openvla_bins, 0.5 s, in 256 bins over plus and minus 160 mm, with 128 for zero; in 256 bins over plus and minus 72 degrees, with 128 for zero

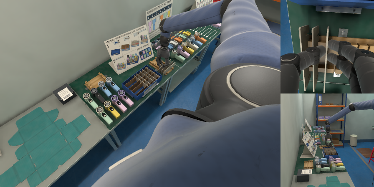R 196 -251 1192, 5 58 81, -71 -55 44, 1, tips 0 -14 177, 15 10 178, -15 10 178. Base. Camera 1721, 0 -55 -83

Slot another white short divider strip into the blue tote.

107 113 69 128 116 112 0 128 142 120 128 117 123 128 116 122 128 128 128
